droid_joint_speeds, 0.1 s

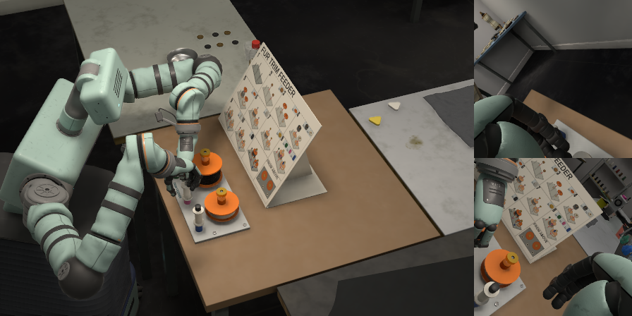R joints 108 82 -29 116 142 -110 60, 496 -176 237, 0 1 -100, 72 70 0, 32, tips 13 17 105, 18 61 105, 3 61 105. L joints 107 53 -48 122 119 -88 42, 460 -10 112, 0 0 -100, -21 98 0, 8, tips 13 -27 104, 18 -47 105, 3 -48 105. Torso joints 44. Base. Camera 821 -1313 1428, -12 72 -68, 99 17 0

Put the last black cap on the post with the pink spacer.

[0.00, -0.01, 0.00, -0.01, 0.00, 0.00, 0.00, 0.60, 0.000, 0.000, 0.000, 0.000, 0.000, 0.000, 0.000, 0.000, 0.000, -0.12, -0.02, -0.04, 0.05, -0.15, 0.06, -0.01, 1.00, 0.000, 0.000, 0.000, 0.000, 0.000, 0.000, 0.000, 0.000, 0.000, 0.000, 0.000, 0.000, 0.00]
